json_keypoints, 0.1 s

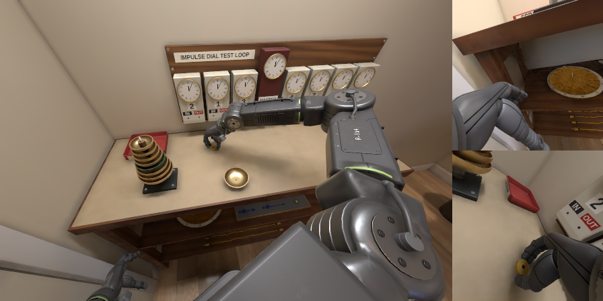R 553 -263 866, 0 0 -100, 91 42 0, 27, tips 12 17 104, 20 56 105, 5 56 105, -9 35 47, -18 36 43. L 336 139 705, 1 -43 -90, -100 -5 2, 81, tips 13 10 103, 18 -89 104, 3 -89 105, -11 -90 102, -24 -88 86. Base. Head -33 44. Camera 121 -46 1311, 60 -39 -70, -55 -83 0
{"right": {"points": [552.2, -262.8, 986.3, 531.3, -272.6, 866.2, 574.0, -252.5, 866.4], "thumb": [12.3, 16.6, 104.3], "index": [20.4, 56.4, 105.3], "middle": [5.4, 56.4, 105.2], "ring": [-8.6, 34.9, 47.0], "little": [-18.5, 35.6, 42.7]}, "left": {"points": [334.6, 190.3, 813.6, 285.5, 136.2, 705.9, 386.0, 141.7, 704.4], "thumb": [12.6, 10.3, 103.3], "index": [17.7, -89.0, 104.3], "middle": [3.4, -89.5, 105.3], "ring": [-10.6, -90.1, 102.1], "little": [-23.7, -87.9, 85.7]}, "base": [0.0, 0.0, 0.000], "head": [-0.585, 0.773]}

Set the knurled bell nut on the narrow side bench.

{"right": {"points": [550.5, -254.6, 1037.4, 518.9, -269.6, 917.2, 583.4, -239.3, 917.5], "thumb": [12.3, 4.6, 104.3], "index": [20.4, 72.4, 105.3], "middle": [5.4, 71.4, 105.2], "ring": [-8.6, 33.8, 52.0], "little": [-17.5, 32.6, 45.7]}, "left": {"points": [334.3, 190.4, 813.8, 285.3, 136.2, 706.1, 385.8, 141.7, 704.6]}, "base": [-0.1, 0.1, 0.000]}
